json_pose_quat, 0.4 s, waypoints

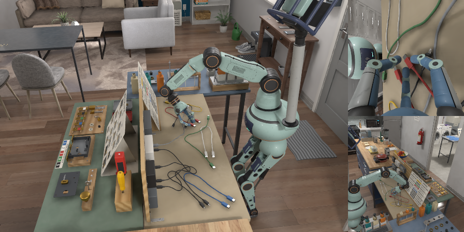R 448 7 888, -56 46 -70, 54 -44 -72, 24, tips 0 -20 147, 18 9 147, -17 10 146. Base. Camera 707 1479 1965, -8 -82 -57, -99 11 -2
{"arm": {"position": [0.448, 0.007, 0.888], "rotation": [0.352, -0.833, -0.393, 0.167], "gripper": 0.024, "thumb": [0.000, -0.020, 0.147], "index": [0.018, 0.009, 0.147], "middle": [-0.017, 0.010, 0.146]}, "base": [0.000, 0.000, 0.000]}

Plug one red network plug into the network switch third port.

{"arm": {"position": [0.441, 0.001, 0.878], "gripper": 0.025, "index": [0.018, 0.010, 0.147]}}
